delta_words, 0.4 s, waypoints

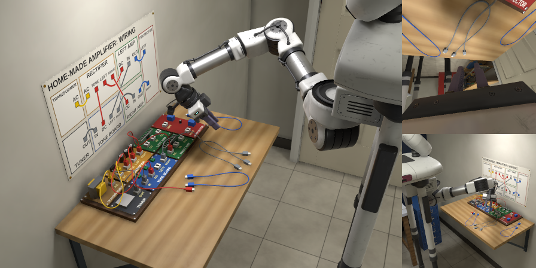R 25 825 1180, 61 79 7, -11 -1 99, 25. Base. Camera 959, -2 59 81, 100 3 0

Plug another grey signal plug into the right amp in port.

R right 82 down 92 near 6 cw 12 tipright 16
